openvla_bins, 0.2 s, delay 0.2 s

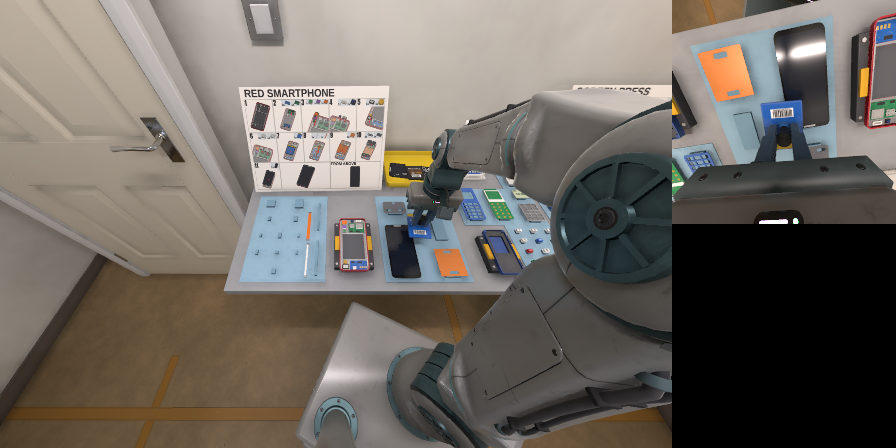R 225 -8 596, 1 57 82, -100 -7 6, 19. Base. Head 26 55. Camera 553, 0 -57 -82

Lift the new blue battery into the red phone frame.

94 136 123 128 126 124 1 128 128 128 128 128
